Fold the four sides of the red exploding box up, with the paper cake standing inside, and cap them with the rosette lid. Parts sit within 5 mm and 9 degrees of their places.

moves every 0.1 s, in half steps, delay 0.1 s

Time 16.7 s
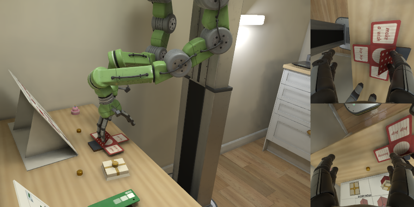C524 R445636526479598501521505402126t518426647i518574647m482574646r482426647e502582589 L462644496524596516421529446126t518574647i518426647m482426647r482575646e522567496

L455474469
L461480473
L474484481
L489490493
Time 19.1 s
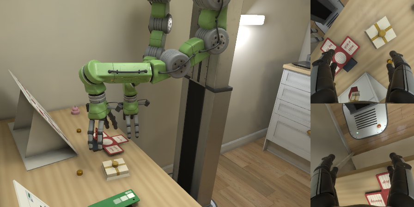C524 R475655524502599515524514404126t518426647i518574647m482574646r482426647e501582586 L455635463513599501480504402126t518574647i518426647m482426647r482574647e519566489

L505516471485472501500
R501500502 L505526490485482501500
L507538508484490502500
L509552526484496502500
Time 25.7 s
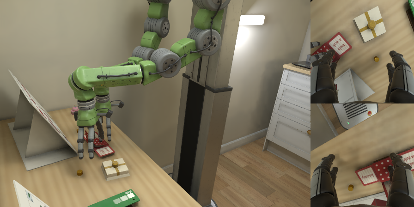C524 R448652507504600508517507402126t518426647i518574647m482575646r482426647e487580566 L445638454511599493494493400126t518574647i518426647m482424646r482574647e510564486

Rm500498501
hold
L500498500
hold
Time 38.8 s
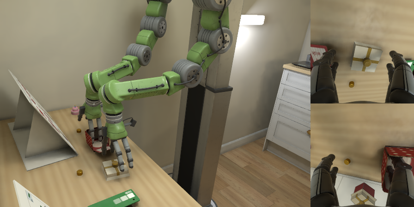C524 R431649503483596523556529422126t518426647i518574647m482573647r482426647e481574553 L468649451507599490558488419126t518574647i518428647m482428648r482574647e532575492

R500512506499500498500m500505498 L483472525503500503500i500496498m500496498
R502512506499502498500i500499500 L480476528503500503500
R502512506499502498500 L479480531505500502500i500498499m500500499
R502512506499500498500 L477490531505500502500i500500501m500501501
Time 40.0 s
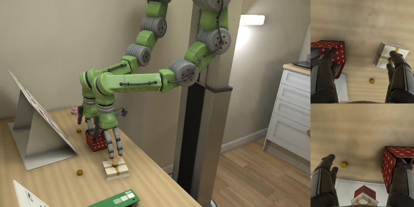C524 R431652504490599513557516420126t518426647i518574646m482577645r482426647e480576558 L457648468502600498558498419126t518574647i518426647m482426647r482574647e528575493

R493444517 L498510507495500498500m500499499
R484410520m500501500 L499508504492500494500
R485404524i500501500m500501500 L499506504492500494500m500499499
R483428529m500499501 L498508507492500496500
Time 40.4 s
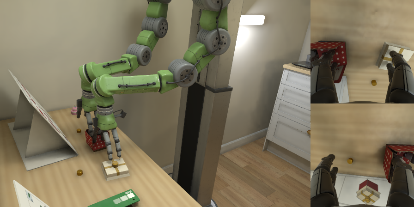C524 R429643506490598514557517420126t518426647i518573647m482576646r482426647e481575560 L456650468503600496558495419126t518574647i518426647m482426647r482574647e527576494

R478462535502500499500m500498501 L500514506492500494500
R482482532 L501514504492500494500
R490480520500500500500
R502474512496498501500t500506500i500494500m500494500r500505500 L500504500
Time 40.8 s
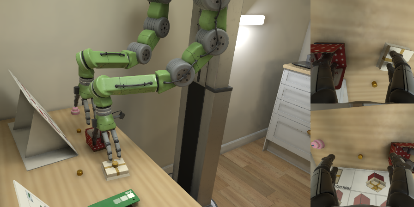C524 R425633513490598514557518420126t518426647i518574647m482575647r482426647e481574563 L455652469506599491558489419126t518574647i518426647m482426646r482574647e525576494

R512476517490498501500t500511500i500489500m500488500r500511500
R521484529484500502500t500512500i500490500m500489500r500511500
R528490543475500502500t500509499i500490499m500490499r500511499
R531494546473498503500t500506499i500490499m500490499r500511499
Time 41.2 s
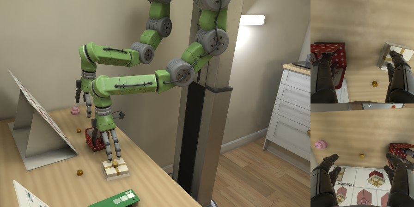C524 R427628516489599507558513419112t518436647i518564647m482564647r482436647e485576569 L455652469506599491557489419126t518574647i518426647m482426646r482574647e525576494

R527496541476498504500t500505500i500490500m500489500r500511500
R519498525484500503500t500505500i500489500m500488500r500512500
R508500512t500507500i500488500m500488500r500513500
Rt500508500i500489500m500488500r500512500 L504496499
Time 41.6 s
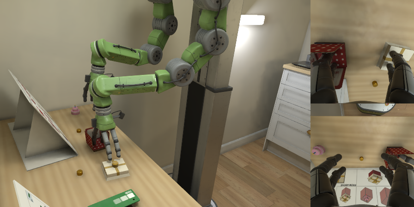C524 R432627523486599491558501419092t518444646i518552647m482551647r482450647e495579582 L455652469506599491557489419126t518574647i518426647m482426646r482574647e525576494

Rt500508500i500489500m500488500r500512500 L505482496
R502500499t500508500i500488500m500488500r500511500 L507468491
Rt500509500i500490500m500495500r500505500 L515460482
Rt500509500i500495500m500495500r500504500 L527462469
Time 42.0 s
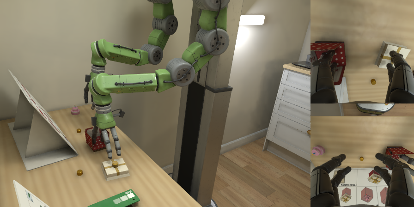C524 R432628523486599491558500419068t518454646i518538647m482537647r482464647e496579582 L456649468506599490558489419126t518574647i518426647m482426646r482574647e526575494

Rt500511500i500497500 L534470456
Rt500504500i500492499m500492499r500508499 L535470454t500494500i500506500m500507501r500494500
Rt500514498i500476494m500477494r500523494 L530458460499500498500t500489500i500511500m500513501r500489500
Rt500503500i500501500m500501500r500499500 L523442469t500488500i500511500m500512501r500489500
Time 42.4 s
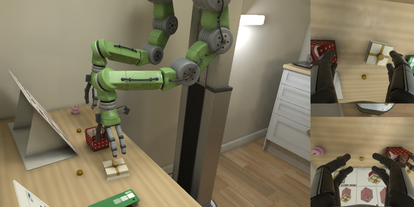C524 R432627524486599491558500419050t518465646i518531647m482531647r482469646e496579582 L462642460506599490558489419126t518572647i518427647m482427646r482573647e530574493

Ri500507501m500507501r500493501e500502500 L519432474t500491499i500511499m500511499r500490499e505474496
Rr500488503 L514444485t500494499i500511499m500510499r500490499
Rm500505501 L507470495t500495500i500511500m500510500r500490500
Lt500495500i500512500m500512500r500488500
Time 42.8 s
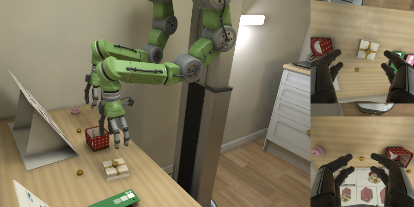C524 R432627524486599491558501419045t518469646i518530646m482530646r482470646e496579582 L466630455506599490558488419100t518559646i518443646m482443647r482558647e532570493

Lt500493500i500513500m500512500r500488500
Lt500492500i500512500m500511500r500489500
Lt500491500i500512500m500512500r500488500
Lt500491500i500512500m500512500r500488500
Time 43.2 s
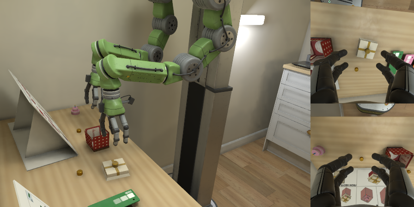C524 R432628524486599491558501419047t518469646i518531646m482532647r482469647e496579582 L466629455507599490558488419077t518551646i518458646m482457647r482544647e532570493

Lt500491500i500512500m500512500r500488500
Lt500491500i500505500m500505500r500490500
L503498501t500489500i500505500m500505500r500495500
Lt500488500m500504500r500496500
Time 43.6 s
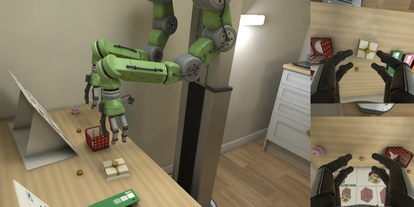C524 R432627524486599491558501419047t518469646i518531646m482532647r482469647e496579582 L466629455507599490558488419053t518540646i518470647m482469647r482531647e532570493

Lt500497500i500507499m500507499r500494499
Lt500488497i500522493m500523493r500478493
R499500503 Lt500497500i500500501m500500499r500500499
R490502514 Lt500489498i500510497m500510497r500490497
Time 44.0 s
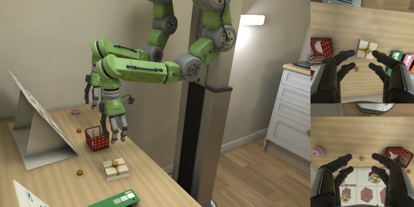C524 R432628524486599491558501419047t518469646i518531646m482532647r482469647e496579582 L466629455507599490558488419034t518529646i518479645m482479645r482521645e532570493

R478506529501500497500 Lt500502502i500489503m500489503r500511503
R458510551502500495500
R439514568504500494500
R428518580504500494500 Lt500502500
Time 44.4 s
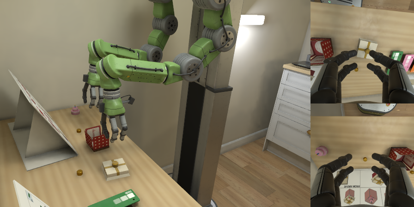C524 R427629529488599491558500419047t518469646i518531646m482532647r482469647e494579582 L466629455507599490558488419031t518525646i518477646m482477646r482523646e532570493

R426520585506500494500
R425520588506500494500e451502494
R427520587506500494500e444500496
R433518581506500494500e444496498
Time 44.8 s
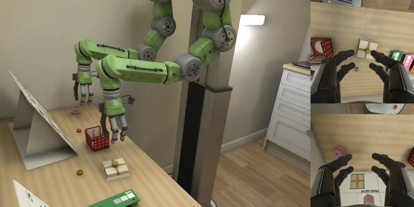C524 R412633546493600494558499419047t518469646i518531646m482532647r482469647e486579581 L466629455507599490558488419037t518527646i518474646m482474646r482526646e532570493

R441516567507500495500e447494500 Le497498499
R458524549505500496500 L503500501
R471532533505500496500
R485534518
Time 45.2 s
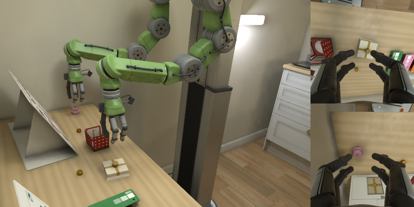C524 R400638560498600497558499419047t518469646i518531646m482532647r482469647e476579581 L466629455507599490558488419037t518527646i518474646m482474646r482526646e532570493

R494534508504500499500
R501522502
hold
hold
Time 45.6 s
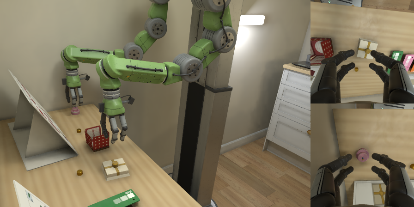C524 R397645563501600500559499419047t518469646i518531646m482532647r482469647e472578581 L466629455507599490558488419037t518527646i518474646m482474646r482526646e532570493

R503498501
R503500501e500486500 Le497488499
R503510501
R503522501
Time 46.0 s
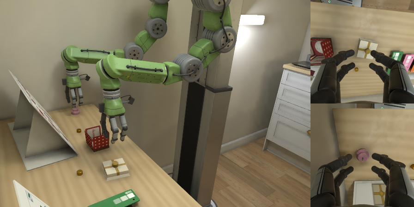C524 R398645563500600500559500419047t518469646i518531646m482532647r482469647e472578581 L466629455507599490558488419037t518527646i518474646m482474646r482526646e532570493

R504540501
R504546501
R504544501
R503530501
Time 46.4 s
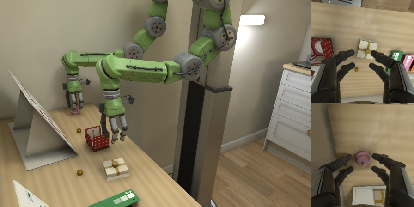C524 R398652563501600500559499419047t518469646i518531646m482532647r482469647e472578580 L466629455507599490558488419037t518527646i518474646m482474646r482526646e532569493

R503516501
hold
hold
hold
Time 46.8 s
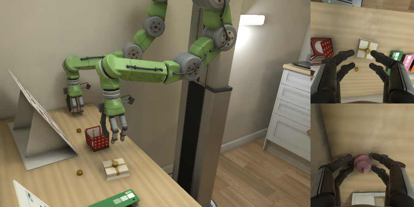C524 R398656563500600500559500419047t518469646i518531646m482532647r482469647e471578580 L466629455507599490558488419037t518527646i518474646m482474646r482526646e532569493

hold
hold
R501498497
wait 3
Rt500505500i500495500m500494500r500506500
Rt500511500i500489500m500489500r500511500
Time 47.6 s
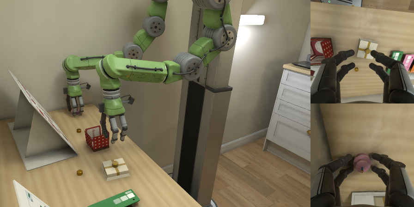C524 R398656562500600500559500419047t518469646i518531646m482532647r482469647e471578580 L466629455507599490558488419037t518527646i518474646m482474646r482526646e532569493

Rt500504500i500494499m500494499r500506499
Rt500514496i500478493m500479493r500522493
Rt500503500i500497500m500497500r500504500
Rt500507498i500490498m500491498r500511497
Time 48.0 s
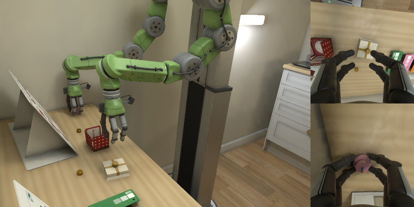C524 R398656562500600500559500419028t518478646i518521645m482521645r482479646e471578580 L466629455507599490558488419037t518527646i518474646m482474646r482526646e532569493

Rt500518493i500474489m500475489r500528488
Rt500529485i500459475m500459476r500541475
Rt500525488i500463479m500464480r500537479
Rt499522490i500467483m500468483r500534482
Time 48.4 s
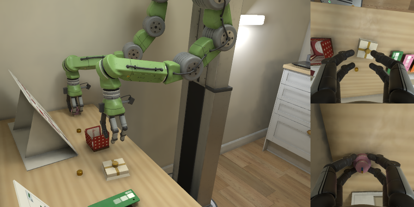C524 R398656562500600500559500419022t519481645i518519645m482518645r482481645e471578580 L466629455507599490558488419037t518527646i518474646m482474646r482526646e532569493

Rt499520491i500469485m500470485r500531484
Rt499519492i500470486m500472486r500530485
Rt499518492i500471486
R501488502i500472487m500473487r500529486
R501472502
R504448499
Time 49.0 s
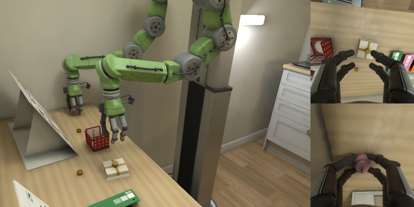C524 R398655563500600500559500419022t519481645i518519645m482518645r482481645e472578580 L466629455507599490558488419037t518527646i518474646m482474646r482526646e532569493

R506426494
R510416486
R517422475
R527438461
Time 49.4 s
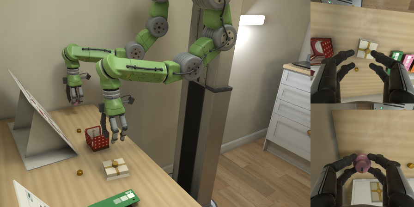C524 R399640561500600500558500419022t519481645i518519645m482518645r482481645e474577580 L466629455507599490558488419037t518527646i518474646m482474646r482526646e532569493

R534454446
R530472451
R518488473
R506496494
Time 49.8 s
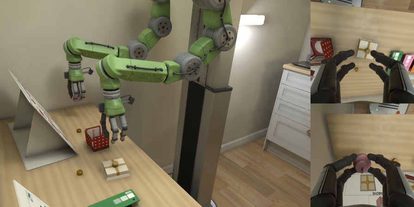C524 R405632551500600500558500419022t519481645i518519645m482518645r482481645e477575578 L466629455507599490558488419037t518527646i518474646m482474646r482526646e532569493

hold
hold
hold
R510500486 L505498485499498504500
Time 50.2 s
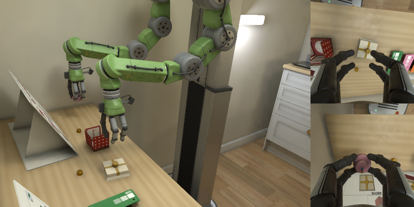C524 R405632551500600500559500419022t519481645i518519645m482518645r482481645e477575578 L466629455507599490558488419037t518527646i518474646m482474646r482526646e532569493

R520500467 L508496468497496510500
R536500445 L511492441496494518500
R546500425t499517493i501471486m501473487r501528486 L513492423494492525500
R556500411 L516490412493490528500
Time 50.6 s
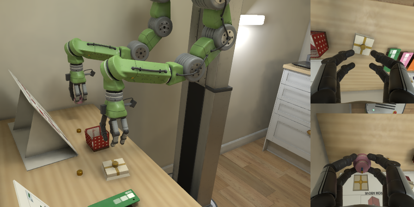C524 R410632543500600500559500419022t519481645i518519645m482518645r482481645e478575577 L467628446498599488561492421037t518527646i518474647m482474646r482526646e534570493

R558500406 L515490414492490526500
R560502405498502501500i501472487m501473488r501529487 L512490432493492522500
R557502404i501472487m501474488r501528487e507502470 L508494455495494515500e506502500
R557502404i501472487m501474488r501528487 L503496480496496508500e504500499
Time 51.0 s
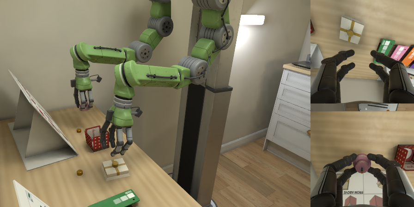C524 R421633523499600500558501418022t519481645i518519645m482518645r482481645e481575572 L469626430483597484567499426037t518527646i518474647m482474646r482526646e537572492

R557500404i501472487m501474488r501528487 L502498495e502502499
R560500405i501472487m501474488r501528487 L502498499498500501500
R558500406i501472487m501474488r501528487
R556500411i501472487m501474488r501528487 L501498502
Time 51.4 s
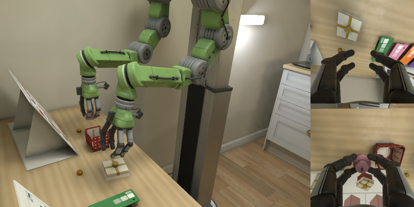C524 R433633503499600500558500418022t519481645i518519645m482518645r482481645e482574564 L469626428481597482568500426037t518527646i518474647m482474646r482526646e538572491

R551500416i501472487m502474488r501528487
R541500437i502472487m502474488r502528487
R526500459i502472487m502474488r502528487
R513498483t498517493i502472487m502474488r502528487
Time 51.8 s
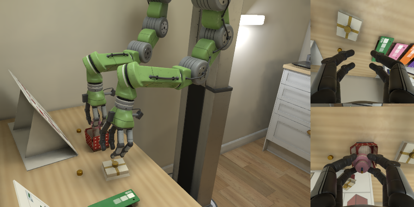C524 R443634487499600500558501418022t519481645i518519645m482518645r482481645e482571555 L469626428481597482568500426037t518527646i518474647m482474646r482526646e538572492

R505498496i502472487m502474488r502528487 L501498504
Ri502472487m502474488r502528487
Rt499517493i502473487m502474488r502528487
Ri502473487m502474488r502528487
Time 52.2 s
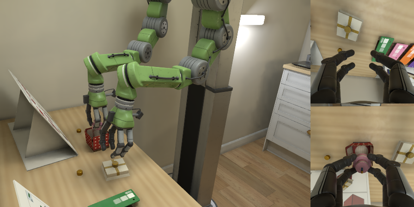C524 R444634485500600500558500418023t519481645i518519645m482518645r482481645e482570553 L469626428481597482568500426037t518527646i518474647m482474646r482526646e538572492

Ri502473487m502474488r502527487
R499498503i502473487m502475488r502527487
R499498504i502473487m502475488r502527487
Ri502473487m502474488r502528487
Ri502473487m502474488r502528487
Ri502472487m502474488r502528487
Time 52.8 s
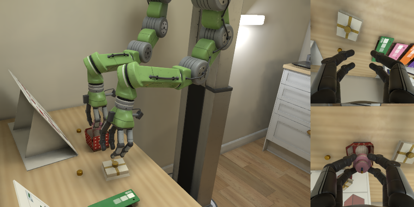C524 R444634486500600499558500418023t519481645i518519645m482518645r482481645e482570553 L469626428481597482568500426037t518527646i518474647m482474646r482526646e538572492

Ri502473487m502474488r502528487
R501506502i502473487m502474488r502528487
R499518503502498499500i502473487m502474488r502528487
R499532503i502473487m502475488r502528487
R499542503500498500500i502473487m502475488r502528487
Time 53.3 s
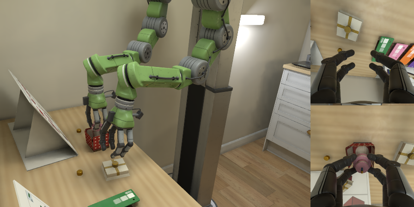C524 R443636486500600500558500419023t519481645i518519645m482518645r482481645e482571553 L469626428481597482568500426037t518527646i518474647m482474646r482526646e538572492

R501550504i502473487m502475488r502527487
R501552504i502473487m502474488r502528487
R501548502i502473487m502474488r502528487
R501540502i502472487m502474488r502528487
